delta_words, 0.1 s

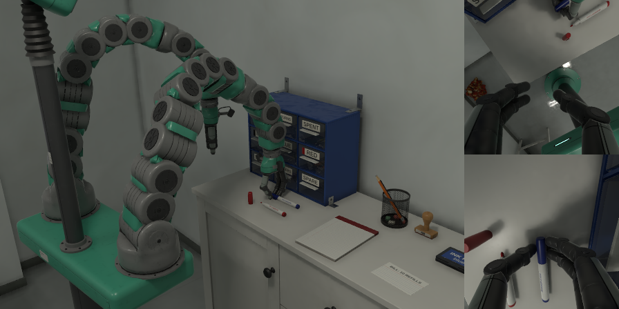R 108 802 1614, 2 100 2, 78 -3 62, 13, tips 0 -16 146, 12 14 147, -12 14 147. L -98 628 1642, 0 100 0, 9 0 -100, 35, tips 0 27 145, 12 -26 147, -12 -26 147. Camera 820, -2 37 93, 100 5 0

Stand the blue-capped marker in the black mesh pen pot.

R down 2 tipaway 0 close 13t500510495i500493496m500492496 L right 0 open 1t500500500i500500500m500500500
